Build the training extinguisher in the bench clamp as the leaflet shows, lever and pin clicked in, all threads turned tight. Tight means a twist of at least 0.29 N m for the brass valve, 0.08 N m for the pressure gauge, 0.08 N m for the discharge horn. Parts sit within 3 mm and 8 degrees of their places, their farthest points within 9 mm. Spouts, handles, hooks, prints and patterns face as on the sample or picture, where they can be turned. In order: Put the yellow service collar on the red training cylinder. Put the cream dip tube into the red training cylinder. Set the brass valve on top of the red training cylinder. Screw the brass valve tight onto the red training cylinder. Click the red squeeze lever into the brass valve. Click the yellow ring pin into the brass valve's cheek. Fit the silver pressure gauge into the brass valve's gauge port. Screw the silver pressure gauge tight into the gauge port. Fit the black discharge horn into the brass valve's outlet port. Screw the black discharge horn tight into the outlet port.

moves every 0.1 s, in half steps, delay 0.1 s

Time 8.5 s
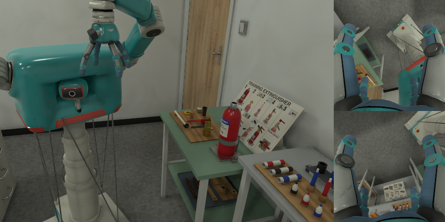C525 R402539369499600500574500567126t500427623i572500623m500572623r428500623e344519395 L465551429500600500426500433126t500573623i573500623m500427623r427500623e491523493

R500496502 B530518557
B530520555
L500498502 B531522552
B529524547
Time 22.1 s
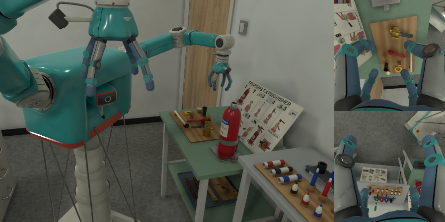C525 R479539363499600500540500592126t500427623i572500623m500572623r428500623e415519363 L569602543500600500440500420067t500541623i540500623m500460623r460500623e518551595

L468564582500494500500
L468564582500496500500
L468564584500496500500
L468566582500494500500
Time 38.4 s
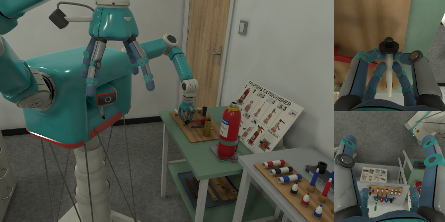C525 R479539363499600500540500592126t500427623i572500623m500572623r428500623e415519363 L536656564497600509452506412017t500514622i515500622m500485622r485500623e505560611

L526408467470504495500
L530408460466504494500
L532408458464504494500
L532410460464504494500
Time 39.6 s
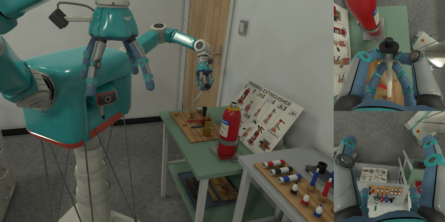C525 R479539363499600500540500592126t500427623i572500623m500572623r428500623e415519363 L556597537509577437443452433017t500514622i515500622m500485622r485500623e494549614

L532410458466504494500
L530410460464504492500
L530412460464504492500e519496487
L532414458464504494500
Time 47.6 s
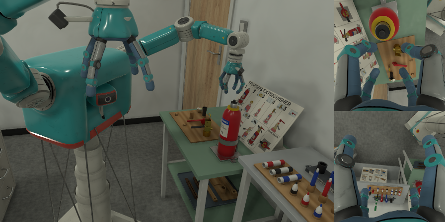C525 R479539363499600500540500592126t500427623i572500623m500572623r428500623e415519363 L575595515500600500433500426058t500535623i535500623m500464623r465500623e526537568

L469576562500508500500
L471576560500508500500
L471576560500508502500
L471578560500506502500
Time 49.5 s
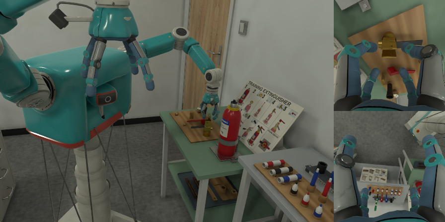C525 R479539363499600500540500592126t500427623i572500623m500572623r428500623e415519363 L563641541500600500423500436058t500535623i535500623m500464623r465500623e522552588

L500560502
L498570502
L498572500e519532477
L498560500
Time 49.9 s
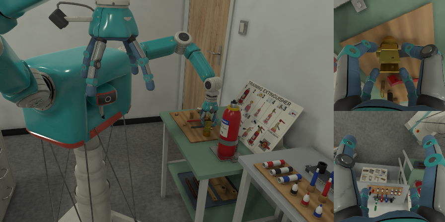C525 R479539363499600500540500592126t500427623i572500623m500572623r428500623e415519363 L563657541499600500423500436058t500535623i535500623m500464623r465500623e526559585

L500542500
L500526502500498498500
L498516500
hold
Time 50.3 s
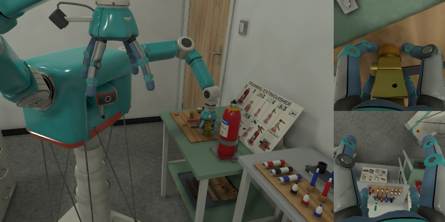C525 R479539363499600500540500592126t500427623i572500623m500572623r428500623e415519363 L564664541500600500424500435058t500535623i535500623m500464623r465500623e528563583

hold
hold
hold
L500498502500502500500t500496500i496500500m500504500r505500500
Lt500495500i495500500
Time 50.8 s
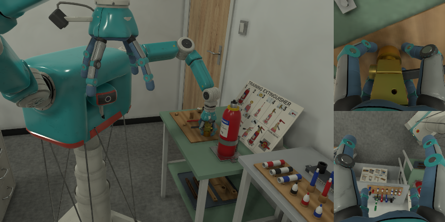C525 R479539363499600500540500592126t500427623i572500623m500572623r428500623e415519363 L564665541500600500423500436057t500535623i535500623m500465623r465500623e528563582

Lt500495500m500505500r505500500
L500496500t500495500i495500500m500504500r505500500
Lt500495500i496500500m500504500r505500500
Lt500495500i496500500m500504500r505500500
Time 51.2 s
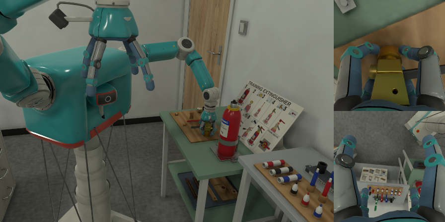C525 R479539363499600500540500592126t500427623i572500623m500572623r428500623e415519363 L564664541500600500423500436045t500528623i529500623m500470623r471500623e528563582

Lt500495500i496500500m500504500r505500500
Lt500501500i496500500m500504500r506500500
Lt500501500i498500500m500504500r501500500
L500496500t500491497i489500496m500511496r512500495
L498484500t500482492i477500489m500522490r524500488
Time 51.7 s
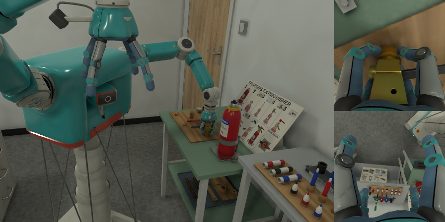C525 R479539363499600500540500592126t500427623i572500623m500572623r428500623e415519363 L564664541500600500423500436040t500527623i527500623m500473623r474500624e528563582

L498464500500498500500t500476488i468500482m500531483r532500481
L500436500m500530483
L500414498500496500500r529500483
L502400492500492500500
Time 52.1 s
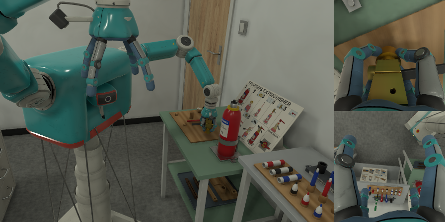C525 R479539363499600500540500592126t500427623i572500623m500572623r428500623e415519363 L564655541500600500424500435035t500523622i525500622m500475622r477500622e525557586

L505394486500484500500
L511394477500476500500e490456497
L515396471500468500500e493454486
L514400467500464500500
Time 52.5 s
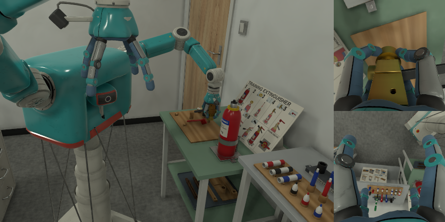C525 R479539363499600500540500592126t500427623i572500623m500572623r428500623e415519363 L566633537500600500434500425035t500523622i525500622m500475622r477500622e522547586

L514400467500464500500
L514400467500464500500
L514400467500464500500
L516402465500464500500
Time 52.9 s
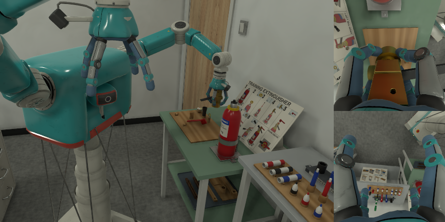C525 R479539363499600500540500592126t500427623i572500623m500572623r428500623e415519363 L569612530500600500456500410035t500523622i525500622m500475622r477500622e522540582

L516406463500464500500
L520420455500464500500i470499483m501529484r529499484e508470450
L525438445500464500500i470499483m501529484r529499484e513476435
L531460434500466500500i470499483m501529484r529499484e518488425
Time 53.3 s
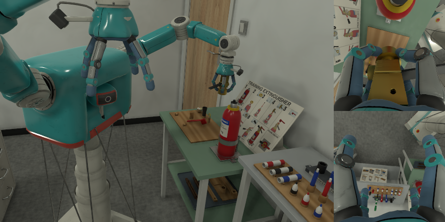C525 R479539363499600500540500592126t500427623i572500623m500572623r428500623e415519363 L573594521500600500482500402035t500523622i525500622m500475622r477500622e524534571

L531478432500470500500i470499483m501529484r529498484
L525490447500478500500i470498483m501529484r529498484
L516494463500478500500i470498483m501529484r528498484
L507496484500446498500i470498483m501529484r528498484
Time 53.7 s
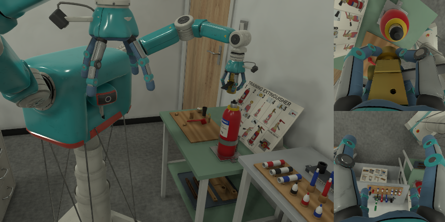C525 R479539363499600500540500592126t500427623i572500623m500572623r428500623e415519363 L579591508499600500503500400035t500523622i525500622m500475622r477500622e527535557

L502496496500412498500i470498483m501529484r528498484
L498496500500394498500i470498483m501529484r528498484
L498496502500390500500i470498483m501529484r528498484e494484490
L498496500500390500500i470498483m501529484r528498484
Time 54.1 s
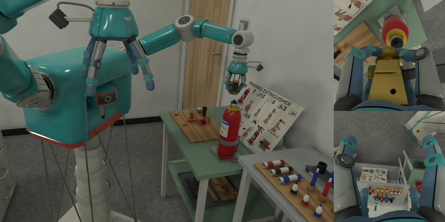C525 R479539363499600500540500592126t500427623i572500623m500572623r428500623e415519363 L580591506499600500563500422035t500523622i525500622m500475622r477500622e526533555

L498494500500390500500i470498483m501529484r528498484
L496496502500390500500i470498483m501529484r528498484
L498496502502398500500i470498483m501529484r528497484
L498494500502436500500i469497483m501529484r528497484
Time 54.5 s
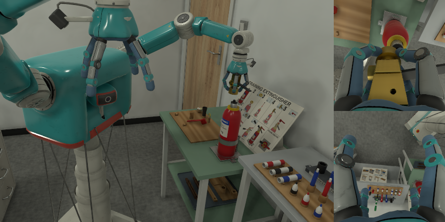C525 R479539363499600500540500592126t500427623i572500623m500572623r428500623e415519363 L580591507499600499600501492035t500523622i525500622m500475622r477500622e525530554

L498494500500476500500i469497483m501529484r528497484
Li469497483m502529484r528497484
Li470497483m502529484r528497484
L498498500i470497482m502529483r528497484
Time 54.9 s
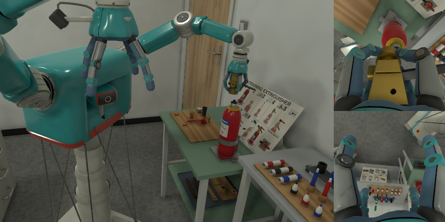C525 R479539363499600500540500592126t500427623i572500623m500572623r428500623e415519363 L580591506499600499599501511035t500523622i525500622m500475622r477500622e525530553

L500502494502502498500i470497482m502529483r528497484
L501508486504504496500i470497482m502529483r528497484
L505518478504504494500i470497483m502529484r528497484
L505524474504504494500i470497483m502529484r528497484
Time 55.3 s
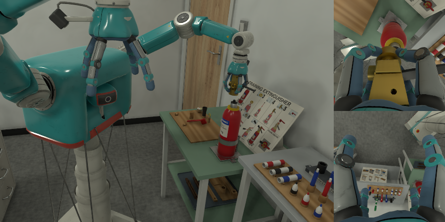C525 R479539363499600500540500592126t500427623i572500623m500572623r428500623e415519363 L581592504501600501600499509035t500523622i525500622m500475622r477500622e526531551

L503524484504504498500i470497483m502529484r528497484
L500520496i470497483m502530484r528497485
L498516500i470497483m502530484r528497485
L498514502i470497483m502530484r528497485e500500498
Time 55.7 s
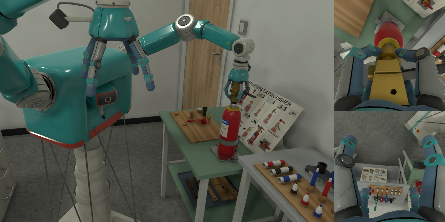C525 R479539363499600500540500592126t500427623i572500623m500572623r428500623e415519363 L582598501503600503600497507035t500523622i525500622m500475622r477500622e527534548

L498512500i470497483m502530483r528496484
L498508500i470497482m502530483r528496484
L498510502i470496482m502530483r528496484
L498510502i470496482m502530483r528496484
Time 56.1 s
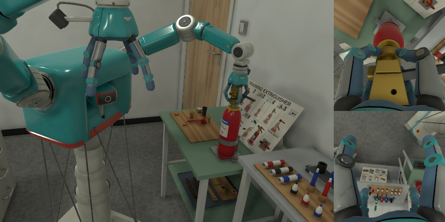C525 R479539363499600500540500592126t500427623i572500623m500572623r428500623e415519363 L582602501503600503600497507035t500523622i525500622m500475622r477500622e527534548

L498506500500502498500i470496483m502530483r528496484
L498502502500510500500t500480490i470496484m502529484r528496485
L498502502502548502500i470496484m502530484r528496485
L498502500502586504500i470496483m502530483r528496485
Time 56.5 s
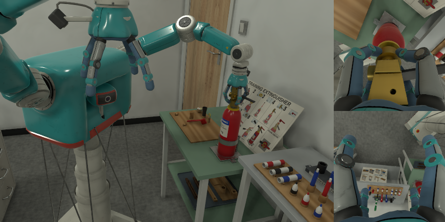C525 R479539363499600500540500592126t500427623i572500623m500572623r428500623e415519363 L581603501503600502600497500034t500523622i525500622m500475622r477500622e528535548

L498502500504606504500i469496483m502530484r528496485
L498502500504612504500i469496482m502529484r527496485
L498500500504612504500i469496482m502529484r527496485
L496500502504610504500i469496482m502530483r527496485e504510506
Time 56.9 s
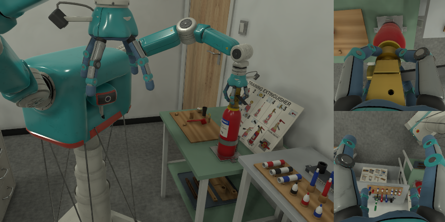C525 R479539363499600500540500592126t500427623i572500623m500572623r428500623e415519363 L581603501503600502565500424034t500522622i525500622m500475622r477500622e529538551

L496500502504610504500i469496482m502530483r527496485
L498500502504604504500i469496482m502531482r527496485
R498496502 L498500502504566502500i469496482m502530483r527496485
Li469496482m502530483r527495485
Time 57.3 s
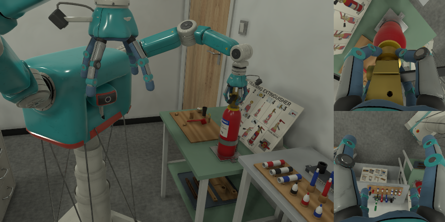C525 R479539363499600500540500592126t500427623i572500623m500572623r428500623e415519363 L581603501503600502504502400034t500522622i525500622m500475622r477500622e530540553

Lt500481490i469496482m502530482r527495485
Li469496482m502530482r527495485
L498500502502500502500t500484492i472497485m502527485r524496488
Lt500491498i480498492m502520492r518497493
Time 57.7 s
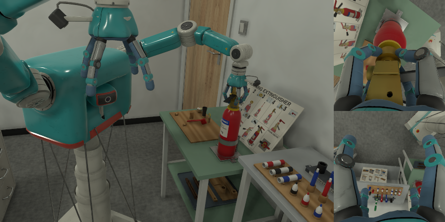C525 R479539363499600500540500592126t500427623i572500623m500572623r428500623e415519363 L581603501503600502500502400034t500522622i525500622m500475622r477500622e530540553

L498500502502500500500t500510505i501497503m502498503r495497504
Lt500533506i528499505m501472505r469499505
L498502500t500543502i538500503m500456501r459500503
Lt500539497i542500498m500459498r462500499
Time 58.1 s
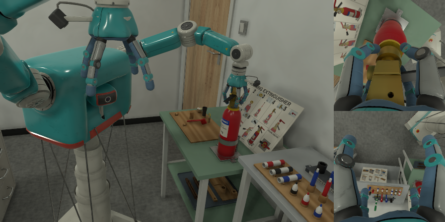C525 R479539363499600500540500592126t500427623i572500623m500572623r428500623e415519363 L581604501503600503500503400098t500557628i552500628m500446628r448500628e530540552

Lt500522495i528500495m500473495r472500495
hold
Lt500504498i506500498r492500497
hold
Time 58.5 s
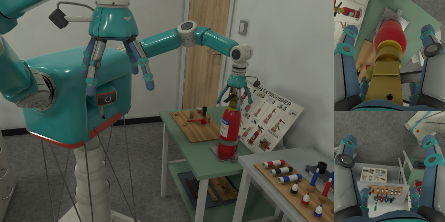C525 R479539363499600500540500592126t500427623i572500623m500572623r428500623e415519363 L581603501503600503500503400126t500572623i572500623m500428623r428500624e530540552

L498494502
L497478510496500502500
L491462518494500506500
L475468525
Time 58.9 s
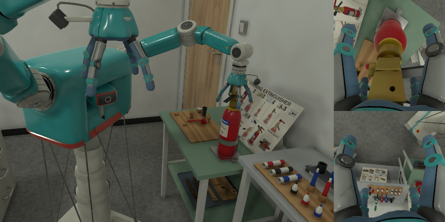C525 R479539363499600500540500592126t500427623i572500623m500572623r428500623e415519363 L580600503501600501500501400126t500573623i573500623m500427623r427500623e529539555

L457482530
L444490541e475472565
L441496555e472476573
L454498572t500498501e470488580
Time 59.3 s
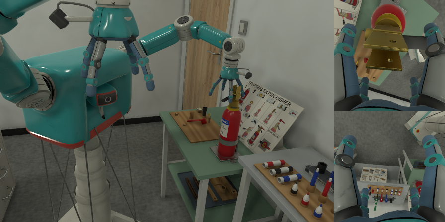C525 R479539363499600500540500592126t500427623i572500623m500572623r428500623e415519363 L570597512500600500500500400126t500574622i573500623m500427623r427500623e524534568

L476498585e472500575
L508498588e479508559
L536498580t500498501e490514537
L563498561e506516504
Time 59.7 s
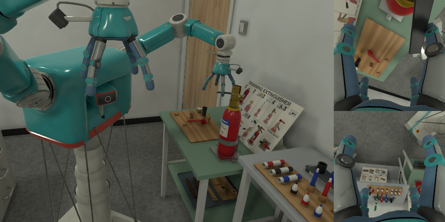C525 R479539363499600500540500592126t500427623i572500623m500572623r428500623e415519363 L571598530500600500500500400126t500573623i573500623m500427623r427500623e520535581

L580498538t500498501e523520473
L586498506500500500500e535524442
L585498478e542528418
L570498448e539528402
